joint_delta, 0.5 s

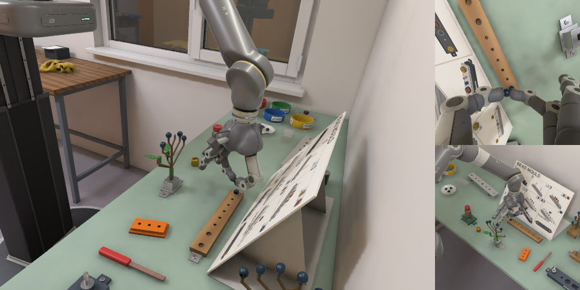R joints -20 78 -40 75 -107 -55 13, 696 -47 70, 1 0 -100, -82 58 -1, 8, tips 0 -18 157, 30 108 170, 0 13 159, -30 109 170. Torso joints 941. Camera 796 -663 494, -22 86 -46, 95 29 9

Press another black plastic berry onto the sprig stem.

R454352459665482478451492t500503499i500489506m500496498r500492505
